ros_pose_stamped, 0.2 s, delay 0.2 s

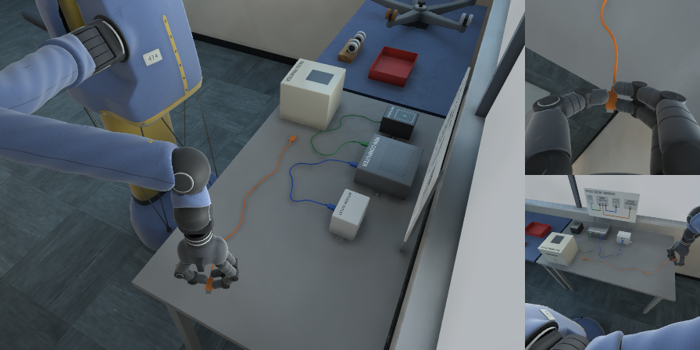R 791 -530 121, 5 -3 -100, 81 59 2, 7, tips 0 -17 158, 15 10 159, -15 15 160. Base. Camera 1153 -809 976, -39 55 -73, 82 57 -1
pose: {position: {x: 0.7907, y: -0.5301, z: 0.1213}, orientation: {x: 0.455, y: 0.890, z: -0.003, w: 0.031}}
gripper: {position: 0.0072}
thumb: {thumb_x: 0.0000, thumb_y: -0.0172, thumb_z: 0.1580}
index: {index_x: 0.0152, index_y: 0.0099, index_z: 0.1594}
middle: {middle_x: -0.0152, middle_y: 0.0151, middle_z: 0.1598}
base: {forward: 0.0000, left: 0.0000, turn_left: 0.000}

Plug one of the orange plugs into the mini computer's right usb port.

pose: {position: {x: 0.8286, y: -0.4191, z: 0.1388}, orientation: {x: 0.311, y: 0.950, z: 0.000, w: 0.034}}
gripper: {position: 0.0000}
thumb: {thumb_x: 0.0000, thumb_y: -0.0059, thumb_z: 0.1515}
index: {index_x: 0.0152, index_y: 0.0002, index_z: 0.1543}
middle: {middle_x: -0.0152, middle_y: 0.0043, middle_z: 0.1544}
